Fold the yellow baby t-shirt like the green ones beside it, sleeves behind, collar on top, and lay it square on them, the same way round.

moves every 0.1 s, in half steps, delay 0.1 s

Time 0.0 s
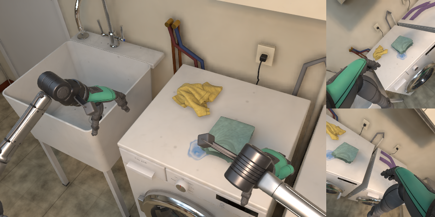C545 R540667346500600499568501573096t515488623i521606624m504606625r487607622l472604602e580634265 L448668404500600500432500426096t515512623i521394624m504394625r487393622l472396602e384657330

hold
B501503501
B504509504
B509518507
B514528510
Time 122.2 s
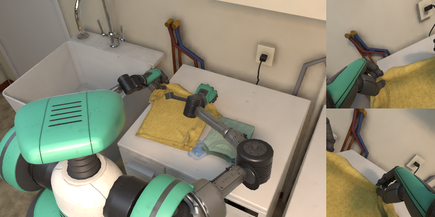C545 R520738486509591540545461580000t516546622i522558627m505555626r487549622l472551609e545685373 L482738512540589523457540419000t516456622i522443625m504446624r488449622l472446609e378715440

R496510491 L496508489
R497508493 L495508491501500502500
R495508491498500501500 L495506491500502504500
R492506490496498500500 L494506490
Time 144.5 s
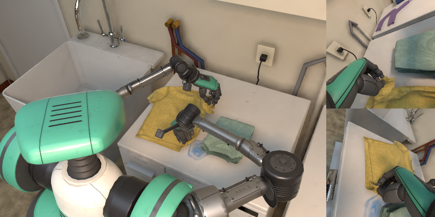C545 R498739435521597487459520589000t515548621i522558625m503556624r487552622l473554609e556676358 L526729476504600497400504495000t515456622i520442625m503445624r487447622l472446609e424696445

R485496506490496487500 L469492514499504496500
R485498506491494488500 L468494512499506496500
R483498507491494488500 L470494512496506495500
R485500506491496488500 L471498514497504497500
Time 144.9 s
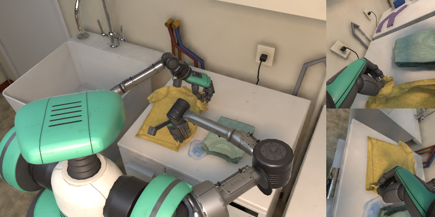C545 R496738436529594483458529586000t515548621i522558625m503556624r487552622l473554609e553674364 L520728479507600496400507499000t515456622i520442625m503445624r487447622l472446609e420697447

R485500506491498488500 L473502513499504496500
R487502505491498488500 L473504513
R487502505492496490500 L474508510499502498500
R487502505494496490500t504522487 L474512510497504499500
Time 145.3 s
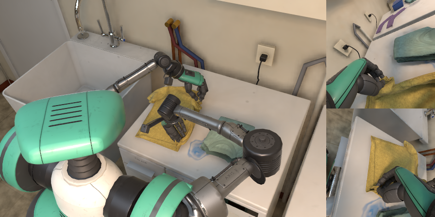C545 R493738437538589477459539582000t515549621i522558625m503556624r487552622l473554609e547672372 L514729482510599494400510501000t515456622i520442625m503445624r487447622l472446609e413700448

R489504504494498490500 L476514509497504497500
R491504504495498493500 L482510509
R494502502497498497500 L491506504
Rm501492497
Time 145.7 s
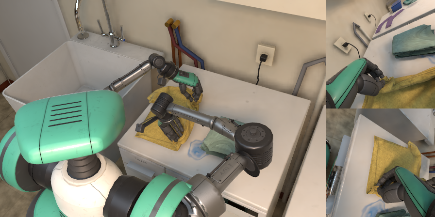C545 R491739438543586475460544580000t515549621i522558625m503556624r487552622l473554609e544672376 L510731483511599493401511503000t515456622i520442625m503445624r487447622l472446609e411701448

hold
hold
Rl500499500
R496500501499500498500 L495502504501502497500
R491500504496500495500 L486508508500504496500
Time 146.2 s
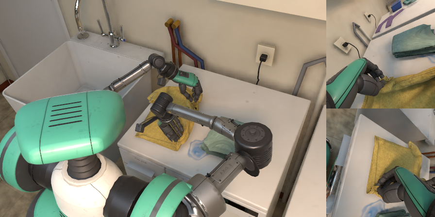C545 R491739438544586475460544580000t515549621i522558625m503555625r487552622l473554609e544672377 L510731483511599493401511503000t515456622i520442625m503445624r487447622l472446609e410702448

R487502505493498492500 L480514510500504494500
R487502505493496492500 L482516509498504494500
R489502504495498491500 L484516508499504496500
R491502504495498493500 L488514507499504496500
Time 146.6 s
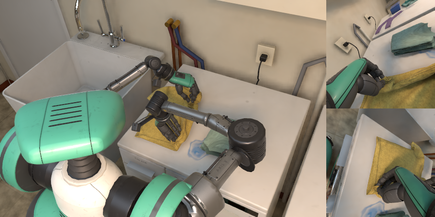C545 R489739439549583471461550577000t515549621i522558625m503555625r487552622l473553609e539671381 L506734485515599492401515506000t515456622i520442625m503445624r487447622l472446609e407704448

R491502504t504522488 L491514505499504496500
R490502502497498497500 L491514505499504496500
R492502501 L493514505
R493504503499500496500 L495514504499502498500
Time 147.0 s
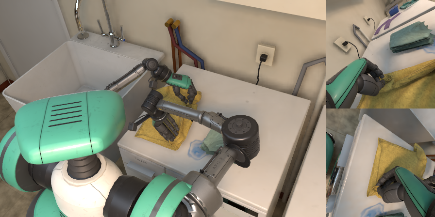C545 R487740439552580470462553575000t515549621i522558625m503555625r487552622l473553609e536671384 L504737486517598491402518508000t515456622i520442625m503445624r487447622l472446609e406705447

R494504502499500496500 L498510501499502498500
L499504498499502498500
hold
hold
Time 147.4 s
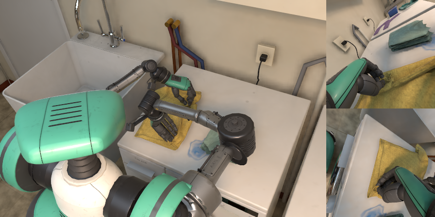C545 R486741439553579469462555575000t515549621i522558625m503555625r487552622l473553609e535671385 L504739487518598490402519510000t515456622i520442625m503445624r487447622l472446609e406706447

hold
R499498503503500507500t503519489i498482493m501493496l500501500
R496496506508500516500t501507496i498489496m501497498r500503500l500503500
R496496506512500519500t500491502i498498499m501503500r500507500l500506500
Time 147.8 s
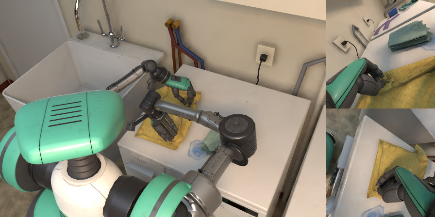C545 R486740440550581470461552576000t516549621i523558626m504555625r487552622l473554609e536672384 L504739487518598490402519510000t515456622i520442625m503445624r487447622l472446609e406706447

R496498506512502519500t499486504i498500500l500506500
R494500507512502519500t501481504i499505500m500508501r500508500l500507500
R494500507512500519500t501488502i499503500m500503500r500503500l500504500
R494500507514502518500t500491500i500506500m500506500r500506500l500507500
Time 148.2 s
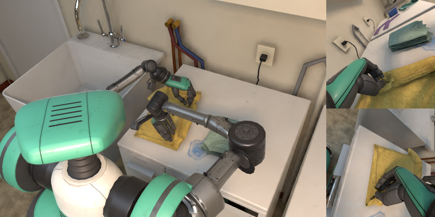C545 R484740442538590477455539580012t515534625i521560625m504560625r487560621l473561609e541674380 L504739487518598490402519510000t515456622i520442625m503445624r487447622l472446609e406706447

R494500507514502520500t500499500i500502500m500501500r500502500l500503500
R494500507514502520500t500496500i500506500m500506500r500506500l500506500
R495502508512504521500t500499500i500503500m500503500r500503500l500503500
R495502508512504521500t500495500i500506500m500506500r500506500l500506500
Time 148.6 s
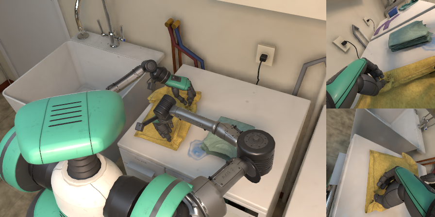C545 R482741444522597487451522585023t515528625i521566625m504566625r487566621l473568609e546678373 L504739487518598490402519510000t515456622i520442625m503445624r487447622l472446609e406706447

R492502507512502521500t500498500i500502500m500502500r500502500l500502500
R488502509510502515500t500496500i500503500m500503500r500504500l500503500
R487500511505504509500t500498500r500502500
R487500510504504505500t500498500i500502500m500502500r500502500l500503500
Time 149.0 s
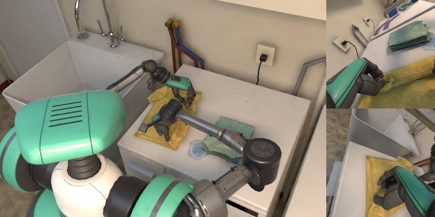C545 R479741446510599493451511587030t515524624i521569625m504569625r487570622l473571609e548681371 L504739487518598490402519510000t515456622i520442625m503445624r487447622l472446609e406706447

R487500510504502505500t500498500i500502500m500502500r500502500
R488500507504502505500
R491498505504504505500
R494494502504506505500
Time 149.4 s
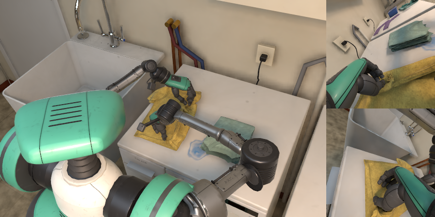C545 R477741448507600496453507588033t515523624i521571625m504571625r487572622l472573609e547682371 L504739487518598490402519510000t515456622i520442625m503445624r487447622l472446609e406706447

R497488499502506506500
R497480499501506504500
R497472499503506503500
R497462499503508503500
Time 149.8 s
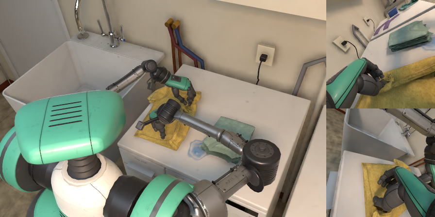C545 R476738448504600497457504590033t515523624i521571625m504571625r487572622l472573609e548682370 L504739487518598490402519510000t515456622i520442625m503445624r487447622l472446609e406706447

R497456499501508504500
R497450499502506506500
R499450498501506504500
R499468498501504502500
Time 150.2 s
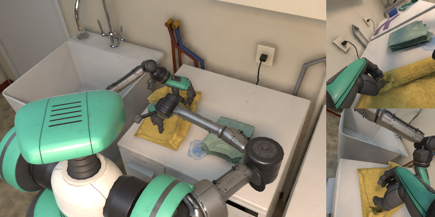C545 R476728448500600499462501593033t515523624i521571625m504571625r487572622l472573609e549678369 L504739487518598490402519510000t515456622i520442625m503445624r487447622l472446609e406706447

hold
hold
hold
R499498498500502500500 L493498503499502487500
R499496498502504499500 L487496505497502475500
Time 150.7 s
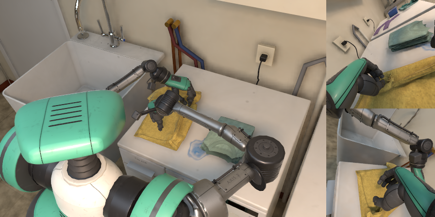C545 R475726448500600499463501593033t515523624i521571625m504571625r487572622l472573609e549677369 L504739487518598490402519510000t515456622i520442625m503445624r487447622l472446609e406706447

R500494500502504499500 L483498505495502472500
R502494499500504500500 L483498505495502472500
R503494497500504500500 L485500506497504471500
R503494497500504500500 L487500505497504471500
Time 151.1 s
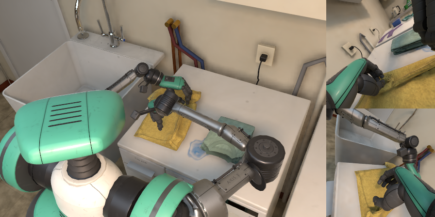C545 R476725448500600500465500594033t515523624i521571625m504571625r487572622l472573609e549677369 L501738487536592487408538510000t516455622i520441625m503445624r487447622l472446609e401712444

R503494497500504500500 L485500506495502472500
R503494497500504500500 L485502506497502475500t503475487
R503494497500504500500 L488502503502502489500t502482492i500514495m501505498r500499500l500499500
R504492499500504500500 L490502502508500503500t500498499i500506498m501500500r500495500l500495500
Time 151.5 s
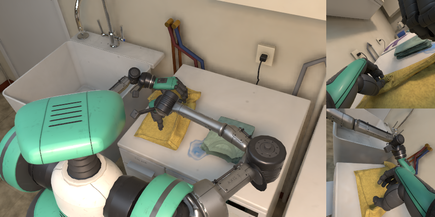C545 R476724447500600500469500595033t515523624i521571625m504571625r487572622l472573609e550676369 L499738489555582485418556512000t516455622i520441625m503444624r487447622l472446609e398718440

R506492498500504500500 L493500503511498511500t499509502i500501500m501497501r500493500l500494500
R505492496500504500500 L493500503510498513500t499511503i500499500m500496501l500494500
R505494496500504500500 L490500502510498513500t499514502i500497500m500494500r500495500l500495500
R505494496500504500500 L490502502511498513500t500507501m500497500
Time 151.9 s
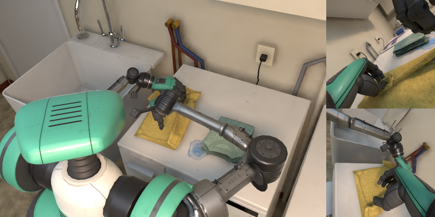C545 R477723447500600500471500596033t515523624i521571625m504571625r487572622l472573609e550676368 L497739490548587491414549514008t515464624i521441625m504441625r487441622l472439609e395716442

R505494496500504500500 L491502504510498515500t500505500i500496500m500496500r500496500l500495500
R505492496500504500500 L491502504512498521500l500497500
R507492495500506500500 L491502504513498523500t500504500i500496500m500496500r500495500l500495500
R507492497500508500500 L489502504513496523500t500502500m500498500r500497500l500498500
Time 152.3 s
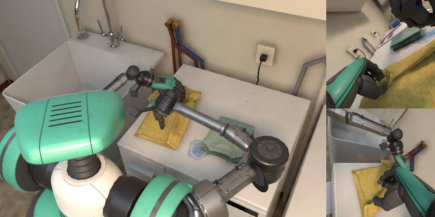C545 R479721446500600500475500597033t515523624i521571625m504571625r487572622l472573609e551675367 L494740490537593499408536517018t515470624i521437625m504436625r487436622l472434609e394713444

R507492497500508500500 L489500504511496523500t500504500i500495500m500496500r500495500l500496500
R509492496500508500500 L487498505511496523500t500502500i500497500r500498500
R512492497500508500500 L485498506512494519500t500504500i500497500m500496500r500497500l500496500
R512492497500508500500 L485500506510492515500
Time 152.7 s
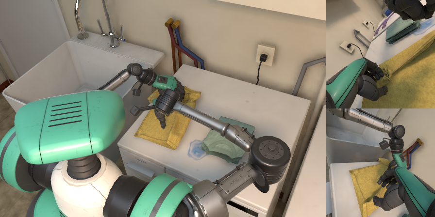C545 R480720445500600500480500598033t515523624i521571625m504571625r487572622l472573609e552674366 L491740492522597507404521517026t515473624i521432625m504433625r487432622l472430609e393710445

R514492497500510500500 L484498504508492514500t500503500i500498500m500498500r500497500l500498500
R514492497500510500500 L484496504506492515500
R516492498500508500500 L485486506502488510500r500499500
R517492500500508500500 L488478503496484506500e490484508
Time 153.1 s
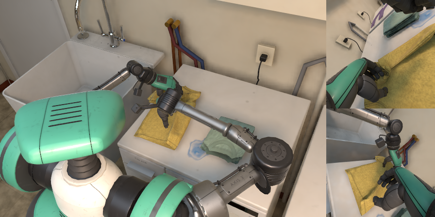C545 R484718445500600500487500599033t515523624i521571625m504571625r487572622l472573609e553673365 L487739494509599515401508511031t515476624i521430625m504430625r487429622l472428609e391708447

R519490499500508500500 L488464503493484503500
R519490499500508500500 L488452503492484501500
R521490498500508500500 L487448501492484501500
R521490498500508500500 L487450501493482503500
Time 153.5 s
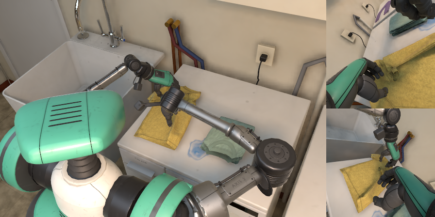C545 R487717445500600500493500600033t515523624i521571625m504571625r487572622l472573609e554673363 L485733494506599511400506500032t515477624i521430625m504430625r487429622l472428609e389705448

R523490498500508500500 L486454501493480503500
R523490498500508500500 L484460502493478503500
R523490498500510500500 L484462502494478502500
R523490499500510500500 L483464500494476502500
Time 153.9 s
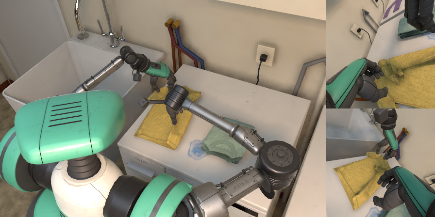C545 R493714445500600500499500600033t515523624i521571625m504571625r487572622l472573609e555672360 L481722494503600506402504482032t515477624i521430625m504430625r487429622l472428609e387701450

R525490499500508500500 L481464501494476502500
R525490499500508500500 L479464502494478502500
R527490498500508500500 L479466502494478502500
R525490499499508498500 L479470502494478502500
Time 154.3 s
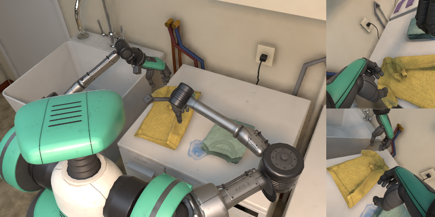C545 R498712445499600500506500600033t515523624i521571625m504571625r487572622l472573609e556671357 L477714494501600502406502466032t515477624i521430625m504430625r487429622l472428609e385698451

R516492498 L487482501496486501500
R504496500500502500500 L496492500
hold
hold
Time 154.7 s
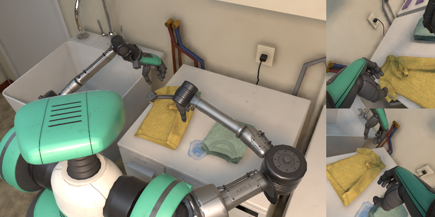C545 R501711444500600500509500600033t515523624i521571625m504571625r487572622l472573609e557670357 L475711494500600500409500458032t515477624i521430625m504430625r487429622l472428609e384697451

L495508510501512497500t500501500i500499500m500499500r500499500l500498500
L490516519500522496500t500502500i500498500m500498500r500498500l500497500
L488522524500526496500
L489522521500526496500t500502500i500498500m500498500r500498500l500498500
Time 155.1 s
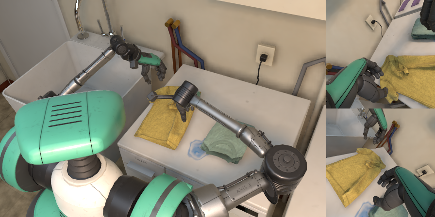C545 R501711444500600500509500600033t515523624i521571625m504571625r487572622l472573609e557670357 L473713497502600500405502467034t515478624i521429625m504429625r487428622l472426609e384698451

L489522521500528496500
L490520519500528496500t501502500i500498500m500498500r500498500l500498500
L490520519501526497500
L491520516501526497500t500503500i500498500m500498500r500498500l500498500
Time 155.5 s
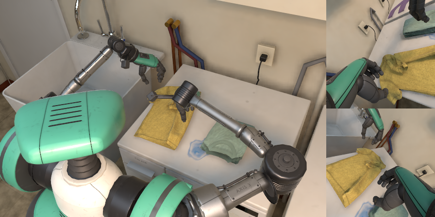C545 R501711445500600500509500600033t515523624i521571625m504571625r487572622l472573609e557670357 L471718501505600500401505487038t515479624i521427625m504427625r487426622l472424609e385699451

L493520516500526496500t500502500
L492522514500526496500t500502500i500498500m500498500r500498500l500498500
L492522514500526496500
L495522510500528496500t500502500i500498500m500498500r500498500l500498500
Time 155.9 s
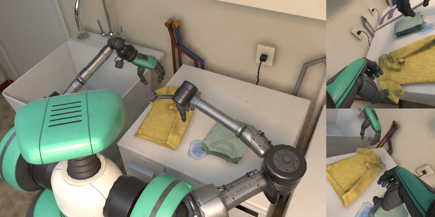C545 R501711445500600500509500600033t515523624i521571625m504571625r487572622l472573609e557670357 L470723505508600499401508507042t515482624i521425625m504424625r487424622l472422609e389699451

L495522508502526495500
L496522506501524497500
L496522506501520497500
L500522504499514498500
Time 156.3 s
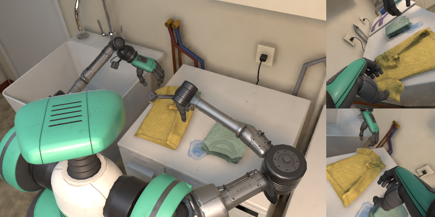C545 R501711445500600500509500600033t515523624i521571625m504571625r487572622l472573609e557670357 L469728506510599497404510525045t515483624i521423625m504423625r487422622l472420609e394698452

L497522503499510498500
L499522503499508498500
L499524503499508498500
L499522503499510498500
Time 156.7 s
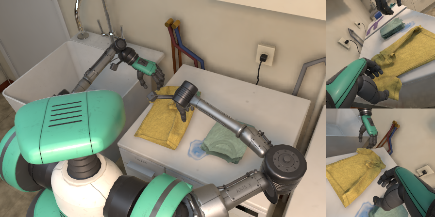C545 R501711445500600500509500600033t515523624i521571625m504571625r487572622l472573609e557670357 L468732507511599496406512532045t515483624i521423625m504423625r487422622l472420609e397698452

L499524503499510498500
L499522503499508498500
L500514500
L500502500502502499500
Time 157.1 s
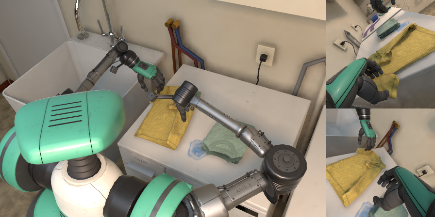C545 R501711445500600500509500600033t515523624i521571625m504571625r487572622l472573609e557670357 L468737508513599494409514538045t515483624i521423625m504423625r487422622l472420609e401697452

hold
hold
L498506501
L498512501
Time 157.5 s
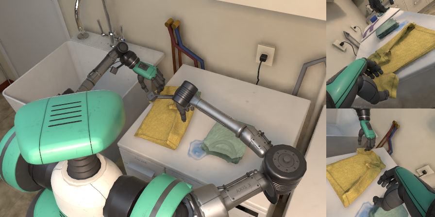C545 R501711445500600500509500600033t515523624i521571625m504571625r487572622l472573609e557670357 L468738508513599495409514539045t515483624i521423625m504423625r487422622l472420609e401697452

L496514500
L496512500
L496512500
L496512500498500501500
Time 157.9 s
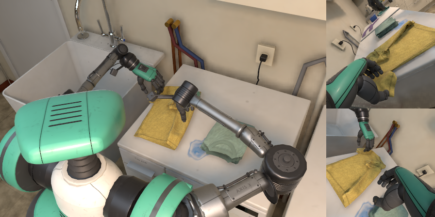C545 R501711445500600500509500600033t515523624i521571625m504571625r487572622l472573609e557670357 L467741508513599495409514539045t515483624i521423625m504423625r487422622l472420609e401698451

L496512501
L498512501
L498508501
hold
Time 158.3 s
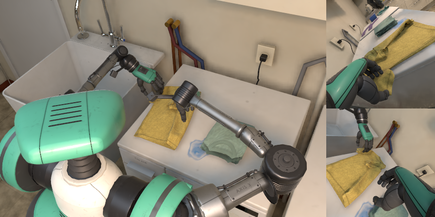C545 R501711445500600500509500600033t515523624i521571625m504571625r487572622l472573609e557670357 L467744508513599494409514539045t515483624i521423625m504423625r487422622l472420609e401698451

hold
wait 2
L499502498
L499504498
L500504500
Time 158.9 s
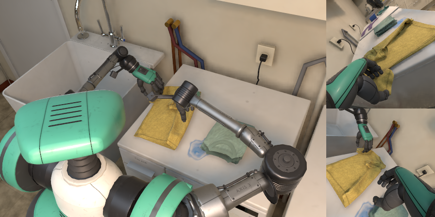C545 R501711445500600500509500600033t515523624i521571625m504571625r487572622l472573609e557670357 L467744508513599494409514539045t515483624i521423625m504423625r487422622l472420609e401698451

L502502499
L502502499
L500504500
L500504500
